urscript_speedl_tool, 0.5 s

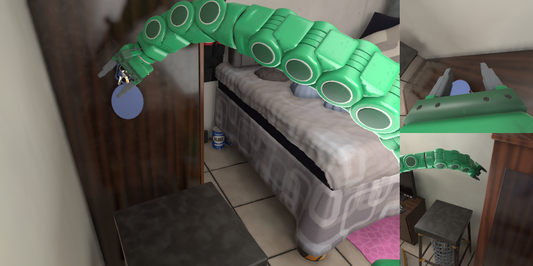R -259 324 807, -76 65 6, -62 -75 22, 65. Camera 1509, 0 52 85, 100 1 0

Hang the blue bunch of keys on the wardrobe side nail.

speedl(in_tool([0.101, -0.050, -0.040, -0.01, 0.00, 0.00]), a=5)
rq_move(0)
